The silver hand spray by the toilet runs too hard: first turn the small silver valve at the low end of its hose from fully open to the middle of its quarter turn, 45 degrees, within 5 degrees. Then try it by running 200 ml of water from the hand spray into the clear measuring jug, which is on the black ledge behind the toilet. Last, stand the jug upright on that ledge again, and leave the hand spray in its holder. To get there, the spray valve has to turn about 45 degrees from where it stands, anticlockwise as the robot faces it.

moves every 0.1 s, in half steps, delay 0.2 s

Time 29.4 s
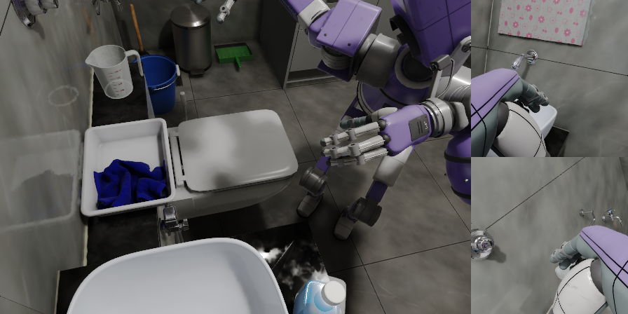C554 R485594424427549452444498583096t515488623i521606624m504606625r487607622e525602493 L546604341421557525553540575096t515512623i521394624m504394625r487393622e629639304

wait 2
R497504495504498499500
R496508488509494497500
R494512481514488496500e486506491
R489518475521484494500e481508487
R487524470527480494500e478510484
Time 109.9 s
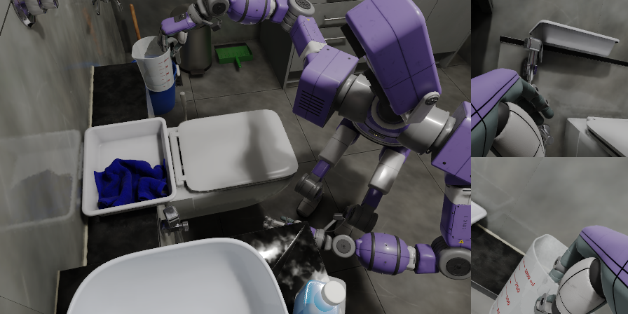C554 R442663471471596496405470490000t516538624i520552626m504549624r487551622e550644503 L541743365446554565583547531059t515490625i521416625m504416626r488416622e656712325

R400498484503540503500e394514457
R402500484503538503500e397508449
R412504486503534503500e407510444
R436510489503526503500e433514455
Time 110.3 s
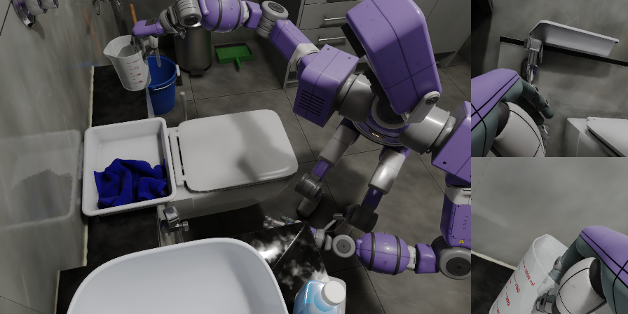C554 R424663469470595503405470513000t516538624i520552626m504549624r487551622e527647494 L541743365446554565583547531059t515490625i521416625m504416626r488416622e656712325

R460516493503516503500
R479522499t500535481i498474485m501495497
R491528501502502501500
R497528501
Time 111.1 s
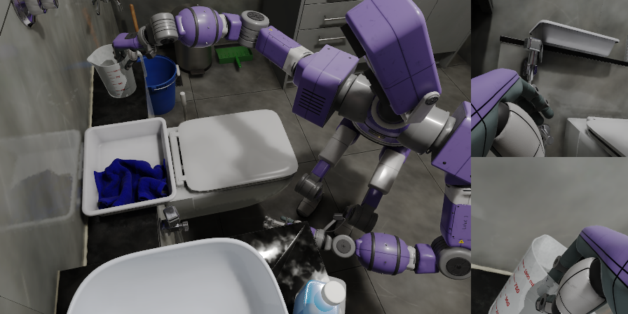C554 R413672467471595508408469525000t516538624i521552625m504550624r487552622e517649488 L541743365446554565583547531059t515490625i521416625m504416626r488416622e656712325

hold
hold
hold
R500502500t499519493i499486494m500498499r501496498
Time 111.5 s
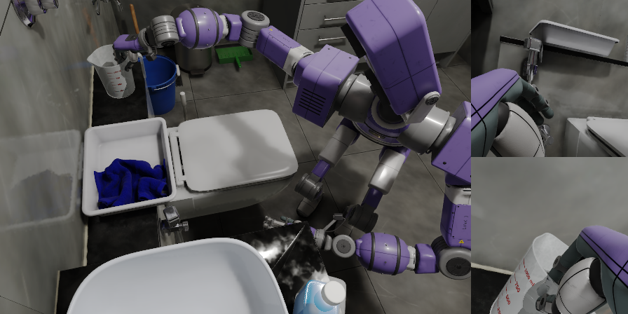C554 R413673467470595508408469525000t516538624i521552625m504550624r487552622e518649488 L541743365446554565583547531059t515490625i521416625m504416626r488416622e656712325

Rt500499500i500499500m500499500r500499500
Ri500501500m500501500r500501500
Rt500499500i499501500m500502500r500502500
Rt500499499i499502499m500503499r500503500
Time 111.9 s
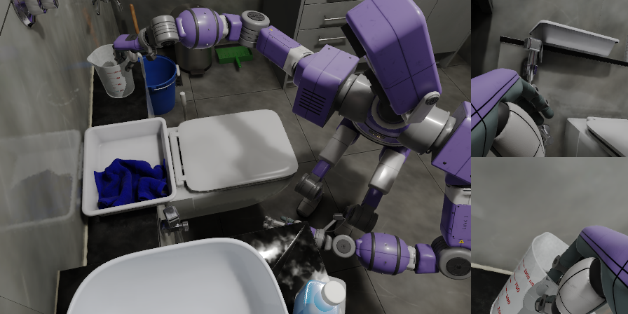C554 R413673467470595508408469525001t517536624i522553626m504550624r487552622e518649488 L541743365446554565583547531059t515490625i521416625m504416626r488416622e656712325

Rt500498500i500502500m500503500r500503500
Rt499491500i500513500m500510501r499511499
Rt499489500i500517499m500514501r501509499
Rt499493500r501510500
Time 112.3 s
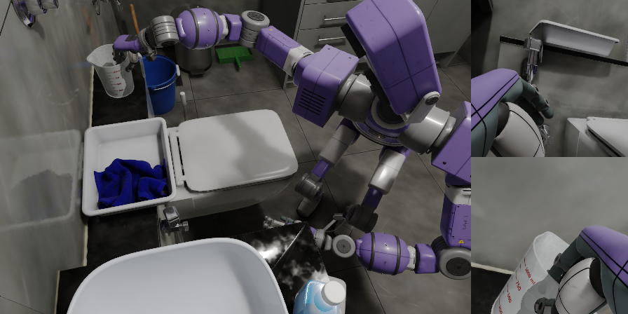C554 R413673467470595509408469525009t516533624i521558626m504555624r487557622e518649488 L541743365446554565583547531059t515490625i521416625m504416626r488416622e656712325

Ri500504499r501507500
Ri500498500m500503500r500504500
Rr500502500
R500496500t499493501i500505501m500507501r500507500
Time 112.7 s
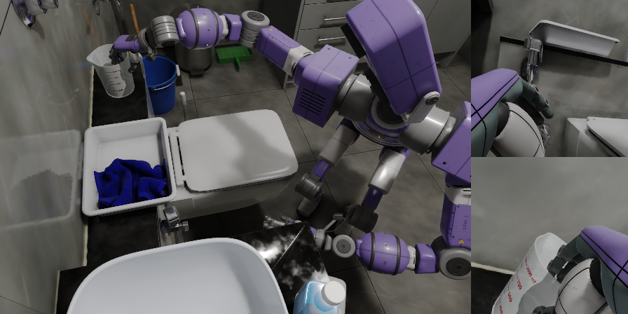C554 R413673467470595509408469525027t516526624i521570625m504567625r488568621e518649488 L541743365446554565583547531059t515490625i521416625m504416626r488416622e656712325

R500490500t499488500i500511500m500512500r500512500
R500476500t500483500i500516500m500517500r500514500
R500460500r500512500
R505450497m500507500
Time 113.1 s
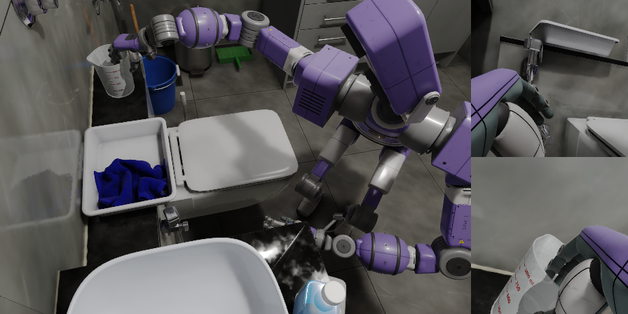C554 R413671467470595508408469525048t515515624i521579625m504579625r488579621e517649488 L541743365446554565583547531059t515490625i521416625m504416626r488416622e656712325

R516448495
R535452490
R553458486e523496518
R567466482e529494522
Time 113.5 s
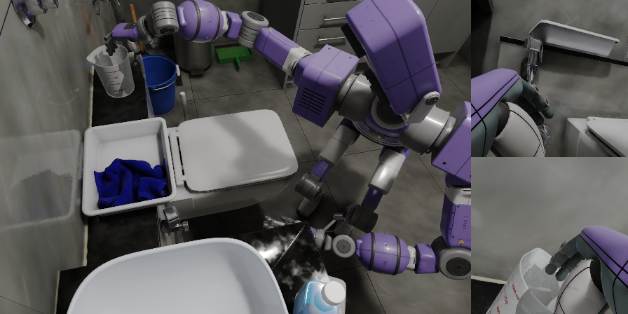C554 R417660466470595508408469525062t515508624i521585625m504585625r487586621e517649487 L541743365446554565583547531059t515490625i521416625m504416626r488416622e656712325

R576472479e532498523
R570480481e527502520
R548488488e517502512
R525494494e512500508
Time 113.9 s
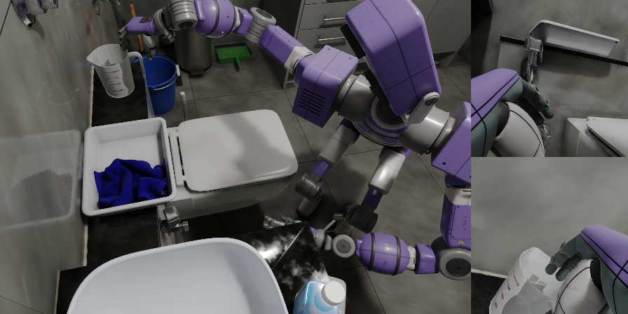C554 R431654462469595509408468525062t515508624i521585625m504585625r487586621e524649492 L541743365446554565583547531059t515490625i521416625m504416626r488416622e656712325

hold
hold
R500500500
hold
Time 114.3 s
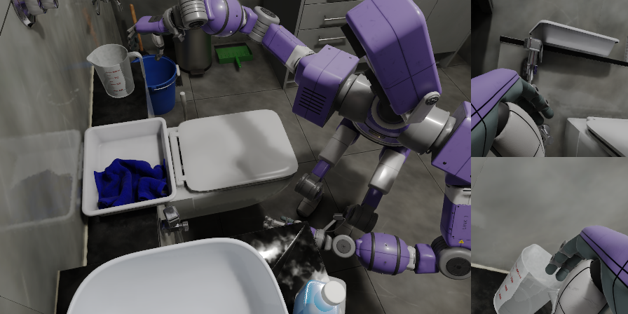C554 R434653461470595509408469525062t515508624i521585625m504585625r487586621e525649493 L541743365446554565583547531059t515490625i521416625m504416626r488416622e656712325

hold
hold
hold
hold
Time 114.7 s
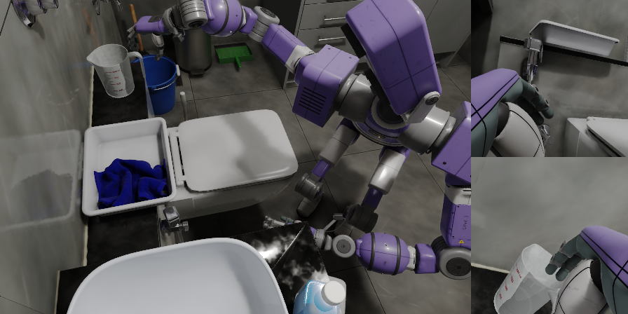C554 R435653461470595509408469525062t515508624i521585625m504585625r487586621e525649493 L541743365446554565583547531059t515490625i521416625m504416626r488416622e656712325

hold
hold
hold
hold
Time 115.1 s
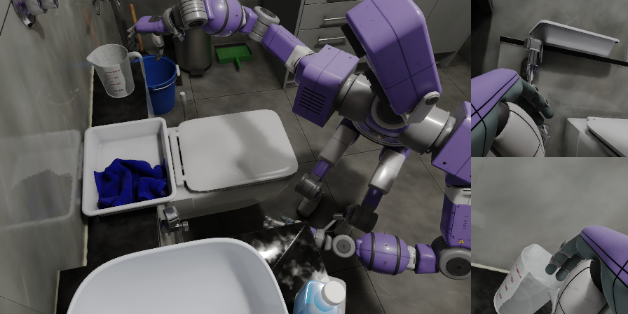C554 R435653461470595509408469525062t515508624i521585625m504585625r487586621e525649493 L541743365446554565583547531059t515490625i521416625m504416626r488416622e656712325

done
